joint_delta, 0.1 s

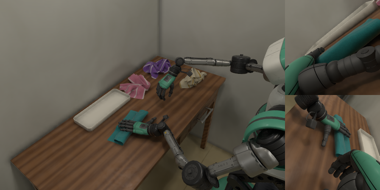R joints 79 32 -69 65 96 -66 -47, 620 -112 863, 0 -1 -100, 31 95 -1, 32, tips 15 23 124, 21 70 125, 4 71 125, -12 71 122, -27 72 109. L joints 50 26 -61 76 -14 -51 78, 679 145 742, 43 8 -90, -89 -14 -44, 96, tips 122 -2 32, 26 -144 97, 4 -153 102, -18 -145 98, -40 -124 84. Torso joints 221. Base. Camera 132 814 1708, 46 -64 -62, -83 -56 -4

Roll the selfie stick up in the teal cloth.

R500499500498500500499501t500500500i500501500m500501500r500500500l500501500 L505494502483506510497500t500501499i500501501m500501500r500500500l500502502
